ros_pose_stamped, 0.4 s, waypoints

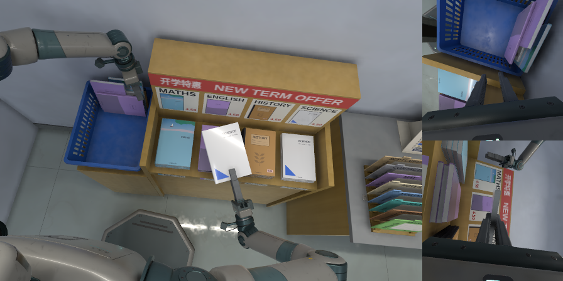R 452 -323 262, 84 46 27, -26 -8 96, 12. L 679 112 287, -10 -12 -99, 84 52 -15, 33. Base. Camera 194 -207 1248, 35 -1 -94, 21 -97 9
right_pose: {position: {x: 0.4519, y: -0.3229, z: 0.2625}, orientation: {x: 0.294, y: 0.529, z: 0.674, w: 0.423}}
right_gripper: {position: 0.0116}
left_pose: {position: {x: 0.6788, y: 0.1122, z: 0.2871}, orientation: {x: -0.486, y: -0.871, z: 0.077, w: 0.012}}
left_gripper: {position: 0.0328}
base: {forward: 0.0000, left: 0.0000, turn_left: 0.000}

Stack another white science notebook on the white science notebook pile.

right_pose: {position: {x: 0.4938, y: -0.4752, z: 0.2566}, orientation: {x: 0.403, y: 0.562, z: 0.586, w: 0.423}}
right_gripper: {position: 0.0000}
left_pose: {position: {x: 0.7062, y: 0.1274, z: 0.2387}, orientation: {x: -0.464, y: -0.886, z: -0.005, w: -0.002}}
